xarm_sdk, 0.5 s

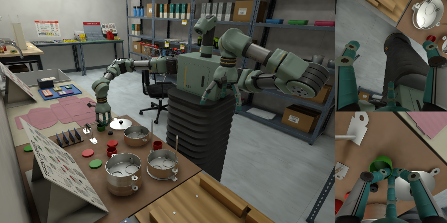R 465 -392 883, 0 0 -100, -100 0 0, 2, tips 0 -10 147, 7 5 146, -7 5 146. L 267 256 1186, 0 0 -100, 81 -58 0, 142, tips 0 82 147, 71 -41 147, -71 -41 147. Base. Camera 985 615 1499, -66 -61 -43, -69 72 4
right.set_servo_cartesian([464.6, -391.6, 882.8, -179.9, 0.1, -90.0])
right.set_gripper_position(13)
right.move_thumb(0.0, -9.8, 146.7)
right.move_index(7.2, 4.8, 146.2)
right.move_middle(-7.5, 4.8, 146.5)
left.set_servo_cartesian([267.4, 256.3, 1186.4, -179.9, 0.1, 54.3])
left.set_gripper_position(850)
left.move_thumb(0.0, 82.0, 146.6)
left.move_index(71.1, -41.1, 146.5)
left.move_middle(-71.1, -41.0, 146.5)
base.move(0.0, 0.0, 0.0)

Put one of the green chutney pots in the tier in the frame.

right.set_servo_cartesian([465.1, -367.6, 945.1, -179.9, 0.1, -90.5])
right.set_gripper_position(0)
right.move_thumb(0.0, -0.5, 141.5)
right.move_index(-1.6, -1.9, 140.6)
right.move_middle(2.5, -2.3, 139.6)
left.set_servo_cartesian([267.5, 256.2, 1186.4, -179.9, 0.1, 54.3])
